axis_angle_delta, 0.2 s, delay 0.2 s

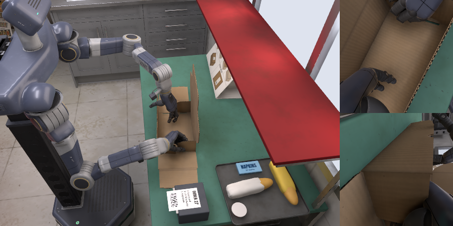R 548 -179 26, 70 -4 -71, 6 100 -1, 0, tips 10 39 124, 18 52 124, 5 51 125, -12 51 121, -27 50 109. L 473 19 60, -44 27 -85, -73 44 52, 96, tips 15 11 123, 21 -105 124, 2 -124 121, -12 -106 122, -28 -104 102. Base. Camera 424 -879 982, 7 69 -72, 99 -12 -1

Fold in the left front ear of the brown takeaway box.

right position: 0.1 -0.3 -1.5; rotation: 0.60 0.56 -0.57 0.8; thumb: 0.8 3.1 -1.5; index: 0.2 -1.3 -0.6; middle: 0.0 -1.0 -0.5; ring: 0.0 -0.2 -0.1; little: 0.1 -0.2 0.0
left position: -0.7 2.2 4.2; rotation: -0.44 -0.74 -0.50 13.7; gripper: 7.3; thumb: 0.0 -1.4 0.1; index: 0.0 1.6 0.1; middle: 0.2 3.0 0.5; ring: 0.0 1.7 0.0; little: 0.0 1.1 0.6
base: 0.0 0.0 0.0
